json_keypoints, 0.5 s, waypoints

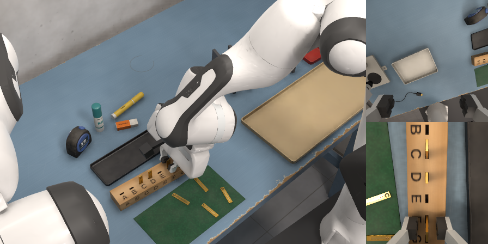R 443 -74 50, 0 37 -93, 100 -1 0, 21. L 593 316 337, 7 -8 -99, -26 -96 6, 80. Camera -223 382 1138, 52 -39 -76, -59 -81 1
{"right": {"points": [442.5, -118.2, 162.0, 422.3, -73.9, 50.4, 463.6, -74.2, 50.4]}, "left": {"points": [584.5, 324.8, 456.1, 579.8, 267.4, 339.5, 606.2, 363.7, 334.0]}}

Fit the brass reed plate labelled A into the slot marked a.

{"right": {"points": [442.2, -116.4, 183.1, 422.4, -73.4, 70.9, 463.7, -73.7, 71.1]}, "left": {"points": [584.6, 324.7, 456.0, 580.0, 267.3, 339.5, 606.4, 363.6, 333.9]}}
